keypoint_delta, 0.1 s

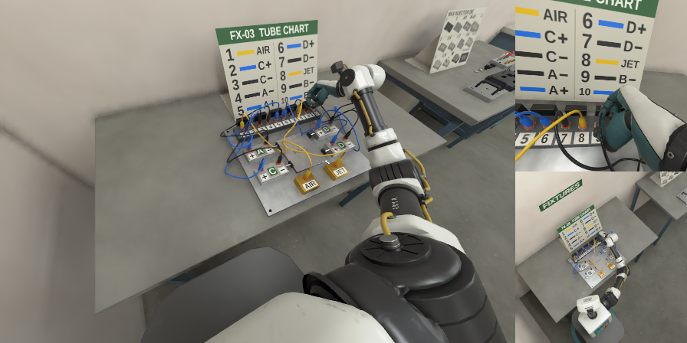R 233 418 608, -47 88 -4, -10 -1 99, 0, tips 18 37 105, 20 49 107, 6 44 68, -9 40 61, -21 40 55. Base. Head -27 48. Camera 487, 6 83 55, 100 -7 0

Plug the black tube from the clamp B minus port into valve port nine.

R500511499501500499501500499t502520486i504481485m500500497r500500497l500500499 B500500500
